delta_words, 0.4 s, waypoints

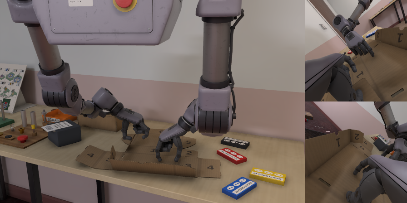R 56 516 1039, -1 100 0, -99 -1 17, 28, tips 18 19 124, 23 80 126, 5 44 73, -11 40 65, -27 37 58. L -67 484 1144, 20 98 -4, -96 21 18, 29, tips 15 -16 109, 24 -77 110, 5 -44 74, -11 -40 66, -27 -37 59. Base. Camera 533, 0 27 96, 100 1 0

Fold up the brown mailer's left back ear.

R right 3 down 13 near 6 tipright 1 open 19t497485501i500509500m500500499r500500500l500500500 L right 33 down 29 near 9 tipaway 0 close 1t500499499i500500500m500500500r500500500l500500500 B500500500
